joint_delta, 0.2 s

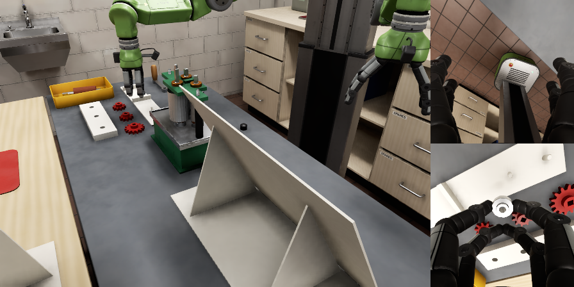R joints 21 23 38 31 144 111 76, 579 -394 928, 0 -1 -100, 68 73 -1, 21, tips 18 -18 146, 18 19 146, -18 6 145, -18 -5 144. L joints 20 -19 79 57 110 159 -161, 456 337 1059, 0 0 -100, 32 -95 0, 126, tips 18 74 147, 18 -74 147, -18 -74 147, -18 74 147. Torso joints 832. Base. Camera 1182 472 1345, -65 -55 -52, -65 76 -1

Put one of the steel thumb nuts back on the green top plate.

R491509494501502506531485t500512495i500482493m500486493r500513494 L500496503502500501499500 B500500500
